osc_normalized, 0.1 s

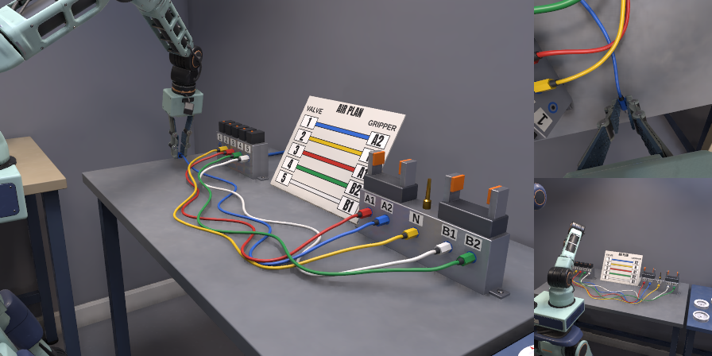R 558 331 51, -2 26 -96, -100 -4 1, 15. Base. Camera 19 -992 422, 51 80 -31, 84 -54 0

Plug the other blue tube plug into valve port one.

[0.019, -0.008, 0.054, 0.001, -0.002, -0.112, 1.00, 0.000, 0.000, 0.000]
